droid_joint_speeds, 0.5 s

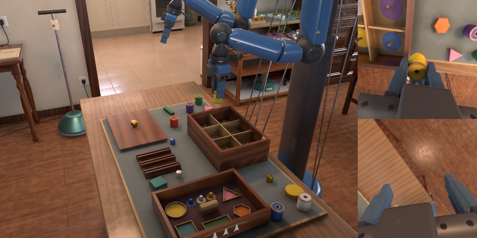R joints 18 2 121 0 -103 0, 471 -343 1022, 32 -10 -94, -31 -95 0, 94. L joints -13 -10 118 0 -107 19, 361 150 930, 1 0 -100, 10 -99 1, 32. Torso joints 792. Base. Camera 726 1176 1436, -18 -85 -50, -98 21 -2

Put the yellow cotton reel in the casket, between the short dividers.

[0.00, 0.00, 0.00, 0.00, 0.00, 0.00, 0.00, 0.74, -0.09, 0.09, 0.00, 0.01, -0.64, 0.71, 0.000, 0.000, 0.000, 0.000]
